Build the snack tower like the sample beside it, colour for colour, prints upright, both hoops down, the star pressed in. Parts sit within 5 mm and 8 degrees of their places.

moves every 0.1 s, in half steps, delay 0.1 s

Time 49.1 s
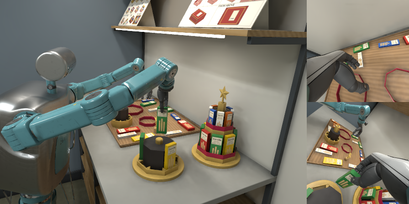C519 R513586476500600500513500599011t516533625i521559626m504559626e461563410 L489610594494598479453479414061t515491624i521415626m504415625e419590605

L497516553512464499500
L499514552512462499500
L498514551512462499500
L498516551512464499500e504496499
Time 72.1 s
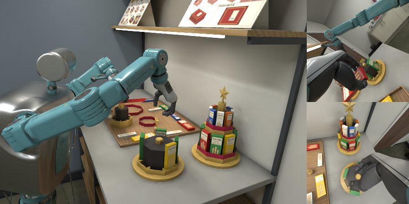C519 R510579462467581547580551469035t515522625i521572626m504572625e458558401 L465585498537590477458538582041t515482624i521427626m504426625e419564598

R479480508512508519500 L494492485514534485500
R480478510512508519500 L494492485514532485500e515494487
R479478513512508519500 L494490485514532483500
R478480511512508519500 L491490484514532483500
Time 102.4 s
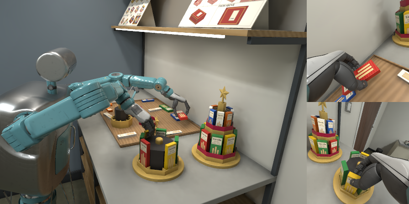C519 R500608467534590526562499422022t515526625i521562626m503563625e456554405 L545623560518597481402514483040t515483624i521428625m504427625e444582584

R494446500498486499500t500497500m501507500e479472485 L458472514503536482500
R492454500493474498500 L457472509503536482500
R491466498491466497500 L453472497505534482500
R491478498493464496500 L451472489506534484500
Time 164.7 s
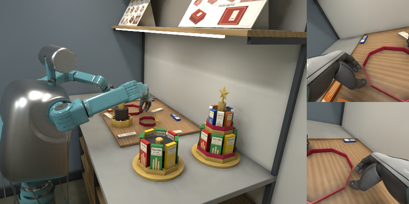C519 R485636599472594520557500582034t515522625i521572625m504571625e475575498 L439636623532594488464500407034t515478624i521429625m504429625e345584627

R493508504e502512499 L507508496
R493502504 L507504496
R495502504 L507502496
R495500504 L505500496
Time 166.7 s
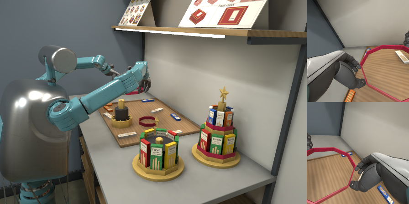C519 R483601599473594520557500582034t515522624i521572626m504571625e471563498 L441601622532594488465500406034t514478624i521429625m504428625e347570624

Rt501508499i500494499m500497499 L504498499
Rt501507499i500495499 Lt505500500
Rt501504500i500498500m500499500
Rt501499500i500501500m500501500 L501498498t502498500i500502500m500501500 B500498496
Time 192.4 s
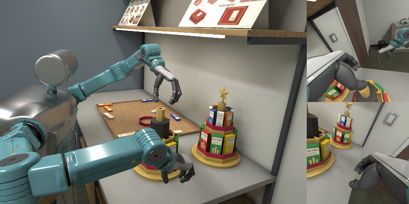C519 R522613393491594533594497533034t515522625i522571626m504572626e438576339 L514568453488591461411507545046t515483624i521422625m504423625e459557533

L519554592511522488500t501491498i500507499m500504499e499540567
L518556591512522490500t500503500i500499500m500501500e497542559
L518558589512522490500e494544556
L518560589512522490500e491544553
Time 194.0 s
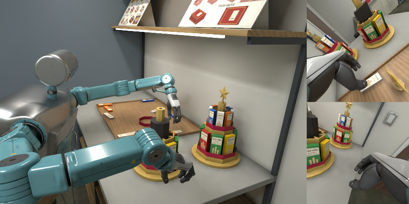C519 R522613393491594533594497533034t515522625i522571626m504572626e438576339 L530620527499600496457503590043t515482624i521424625m504424625e455588564

L508548533508508498500
L503544518504504499500
L502526506
hold
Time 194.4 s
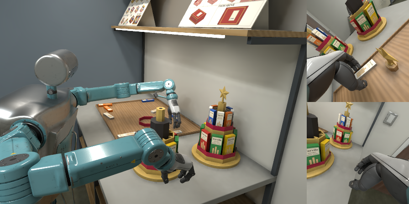C519 R522613393491594533594497533034t515522625i522571626m504572626e438576339 L531630533500600500463500593043t515482624i521424625m504424625e456591563

L500500500
hold
hold
L501508483507500502500
L503514468512500505500
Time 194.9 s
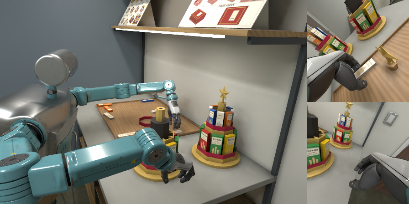C519 R522613393491594533594497533034t515522625i522571626m504572626e438576339 L531631533500600500463500593043t515482624i521424625m504424625e456592563

L504520470509500503500
L501522483505500503500
L498518501
L495508510
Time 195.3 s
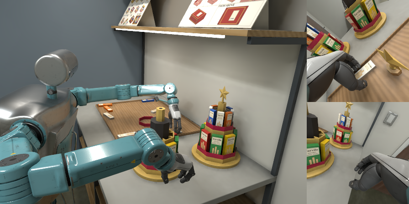C519 R522613393491594533594497533034t515522625i522571626m504572626e438576339 L531635529497600506463493593043t515482624i521424625m504424625e458593560

L491502519
L489502526
L489502526
L492500521
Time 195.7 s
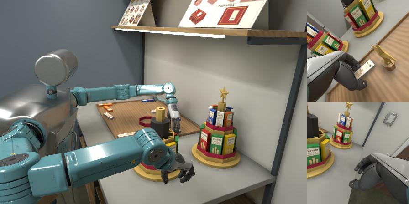C519 R522613393491594533594497533034t515522625i522571626m504572626e438576339 L530635533497600506463493593043t515482624i521424625m504424625e456593563

L497490511
L500480500
L508476493493500496500
L516480491488500493500
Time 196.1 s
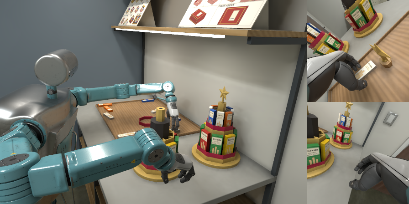C519 R522613393491594533594497533034t515522625i522571626m504572626e438576339 L529633534497600506463494593043t515482624i521424625m504424625e455593564

L513490494491500497500
L505496496496500499500
hold
hold
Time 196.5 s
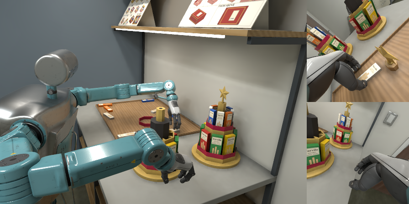C519 R522613393491594533594497533034t515522625i522571626m504572626e438576339 L531631533500600500463500593043t515482624i521424625m504424625e456593563

hold
L498518501
L498534501500498500500e494510508
L499538502
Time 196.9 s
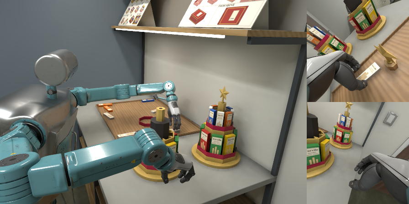C519 R522613393491594533594497533034t515522625i522571626m504572626e438576339 L531633533500600500463500593043t515482624i521424625m504424625e456593563

L498528501500498500500
L500518500500498500500
L500506500
hold
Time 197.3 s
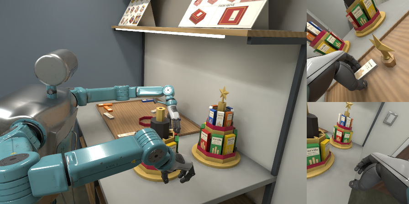C519 R522613393491594533594497533034t515522625i522571626m504572626e438576339 L531638533500600500461500592043t515482624i521424625m504424625e455596564

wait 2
Lt500495500i500505500m500505500
hold
Li500505500
Lt500497500i500505500m500505500
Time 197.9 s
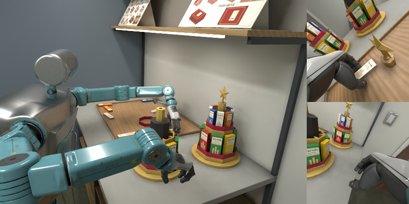C519 R522613393491594533594497533034t515522625i522571626m504572626e438576339 L531638533500600500461500592035t515478624i521428625m504428625e455596564

Lt500497500i500505500
Lt500497500i500505500m500505500
Lt500497500i500505500m500505500
Lt500497500i500505500m500505500
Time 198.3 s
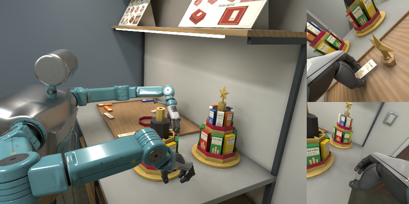C519 R522613393491594533594497533034t515522625i522571626m504572626e438576339 L531638533500600500461500592027t515475624i521434625m504433625e455596564

Lt500501500i500501500m500505500
Lt500497500i500502500m500500499
Lt500493498i500503498m500500499
Lt501488497i500506498m500501499
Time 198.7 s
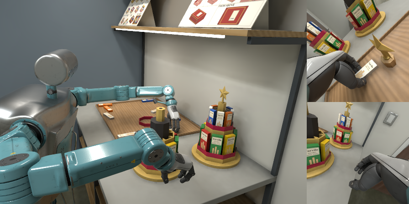C519 R522613393491594533594497533034t515522625i522571626m504572626e438576339 L531638533500600500461500592026t515476624i521436626m504436625e455596564

hold
Li499507498m500504499
hold
Lt501492499
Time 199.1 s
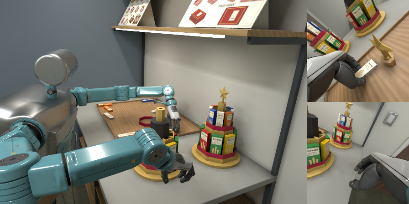C519 R522613393491594533594497533034t515522625i522571626m504572626e438576339 L531638533500600500461500592023t515473624i521435625m504435625e455596564

hold
R499498502 L500496500
R492486515504494499500 L500472500
R481472528507486496500 L500444500
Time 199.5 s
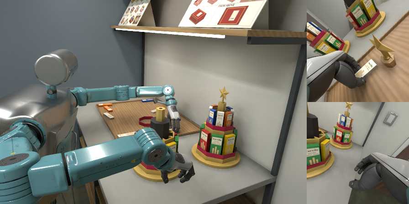C519 R521612393491594533594497533034t515522625i522571626m504572626e438576339 L531638533500600500461500592023t515474624i521436625m504436625e455596564

R474460539511482495500 L499416498
R472454546513480494500 L498400492498498501500t500490498i500506499m500502499
R469450551513478494500 L489394478493492504500
R466446556515476494500 L480400460490486507500e493456504
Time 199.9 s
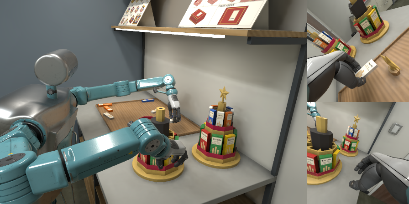C519 R516604402490591539589490545034t515522625i522571626m504572626e437575339 L530619532500600499460501592023t515474624i521436625m504436625e456589563

R465442556517474493500 L471410444484482511500e487464512
R463442557516474491500 L465420431481478512500e484474517
R465444558516476491500 L460430422479476514500
R465442558516476491500 L457436417478474517500
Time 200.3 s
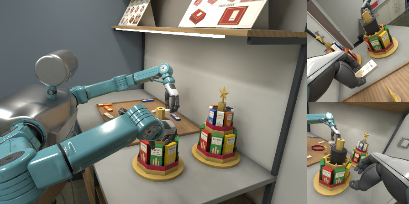C519 R509591415488587547578479558034t515522625i522571626m504572626e438575339 L524601519493599487447507585023t515473624i521436625m504435625e454581565

R465444558516476491500e509490510 L456444415477474519500
R465444556517476489500e509490510 L457450412477472519500
R465444558517478489500e514492513 L456452413477472521500
R465444556517478489500e514494513 L456454413480474523500
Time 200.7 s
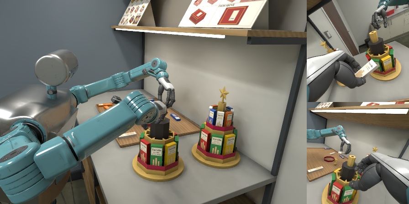C519 R501579427485582555565466568034t515522625i522571626m504572626e440573341 L514589501484594469431512571023t515473624i521436625m504435625e451578567

R465444558517478489500 L456456413480476525500
R465446558517478487500e527504519 L456458413480476525500
R468448560517478487500e532512524 L460460420482476524500e499470488
R469454559517480487500e536514525 L464464427484480523500
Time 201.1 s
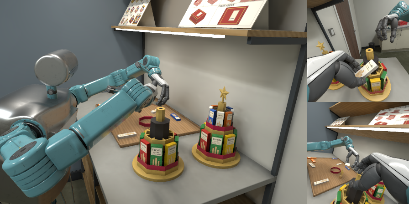C519 R494567440484577562550453572034t515522625i522571626m504572626e444572345 L504580482476585453418507556023t515473624i521436625m504435625e451574566

R475462555516484489500e536518531 L469470438485484521500
R482474553512486490500e536516531 L475476451488488516500
R497494545508492493500 L485484471494492508500
R506514534
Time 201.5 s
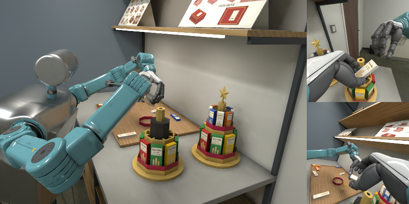C519 R489560452482572567537442573034t515522625i522571626m504572626e452575351 L498573469470577443412500547023t515473624i521436625m504435625e452568562

R509516518
hold
R500500500
hold
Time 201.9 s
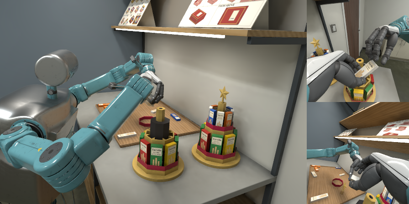C519 R490562455482572568537441572034t515522625i522571626m504572626e455576353 L498573469471577443411500546023t515473624i521436625m504435625e452568562

L500500500
R504506505502498499500t500507500i500493500m500494500
R510518514504498499500
R516524518t500507500i500493500m500494500
R513518515501500498500t500506500i500493500m500494500
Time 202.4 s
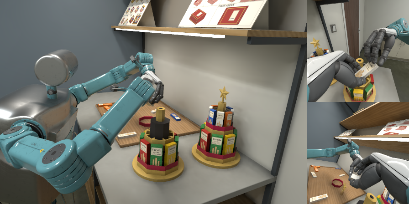C519 R492565457482571568536440571023t515528625i522565626m504567626e456577354 L498573469471577443411500546023t515473624i521436625m504435625e452568562

R505510511t500505500i500493500m500494500
Rt500506499i500493499m500494499
Rt500506499i500493499m500494499
Rt500503499i499497499m500499499
